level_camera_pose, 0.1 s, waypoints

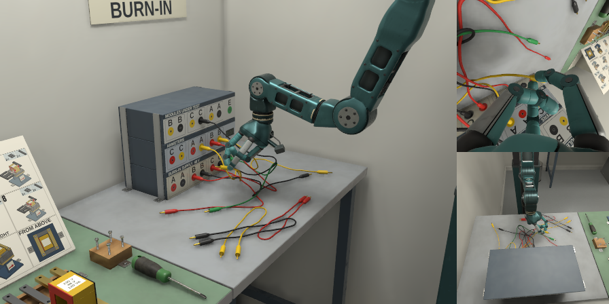R 5 475 1214, -61 76 -23, -71 -65 -28, 19, tips 0 30 106, 11 6 150, -10 6 150. Base. Camera 1441, 0 34 94, 100 1 0
R501619553439576477429435472019t500500500i500500500m500500500 B500500500

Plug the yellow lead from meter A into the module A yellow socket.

R503614553436574480429433478019t500500501i479488484m521488484
